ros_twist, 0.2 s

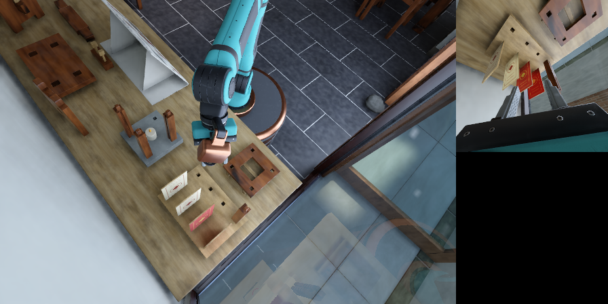R 427 570 259, 8 46 -88, -98 18 0, 51. Camera 561 812 919, -25 -35 -90, -93 34 12

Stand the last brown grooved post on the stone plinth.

twist: {linear: {x: -0.044, y: 0.145, z: -0.016}, angular: {x: -0.10, y: 0.00, z: 0.70}}
gripper: {position: 0.051}
